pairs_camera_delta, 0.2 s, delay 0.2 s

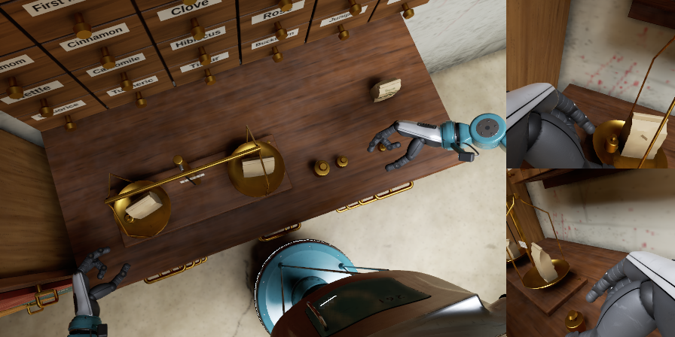R 305 -28 932, -59 63 51, -67 -73 14, 28, tips 16 17 125, 15 77 126, 7 44 74. L -319 211 904, 51 -52 68, 78 62 -11, 29, tips 15 -17 125, 15 -77 125, 6 -44 74. Camera 1081, 0 -18 -98

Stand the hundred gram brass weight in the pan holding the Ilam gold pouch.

R: position x=+0 y=+0 z=+0 rotation rx=+0.1 ry=+0.0 rz=+0.0 grip=+1 thumb thumb_x=+0 thumb_y=+0 thumb_z=+0 index index_x=+0 index_y=+1 index_z=-1 middle middle_x=+0 middle_y=+0 middle_z=+0 | L: position x=+24 y=+38 z=-15 rotation rx=+0.0 ry=+0.4 rz=-0.6 grip=-1 thumb thumb_x=+0 thumb_y=+0 thumb_z=+0 index index_x=+0 index_y=+1 index_z=+0 middle middle_x=+0 middle_y=+0 middle_z=-1
